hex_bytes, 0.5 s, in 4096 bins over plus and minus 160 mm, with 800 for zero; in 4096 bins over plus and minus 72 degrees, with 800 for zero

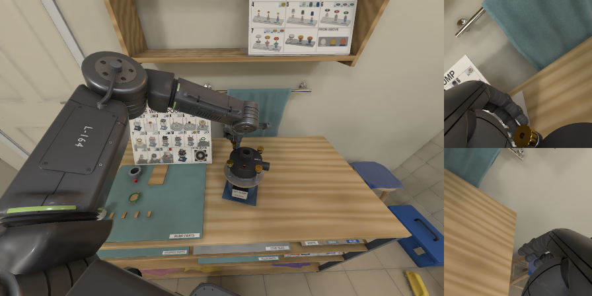R 477 234 146, 0 100 0, 31 0 95, 81, tips 13 -10 103, 18 89 104, 3 90 105, -11 90 102, -24 88 86. L 53 387 458, -1 100 0, 26 0 -97, 22, tips 12 -22 104, 20 -57 105, 6 -56 105, -8 -34 55, -18 -33 50. Base. Head 18 42. Camera 616, 0 67 74, 100 0 0

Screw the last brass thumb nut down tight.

8008008008008008000008008008008008008008008008008008008008008008007FC8058088007FE8ABFD183965B7347E68C37B27EC8B279A8058027E37FD8007E4800800800800800
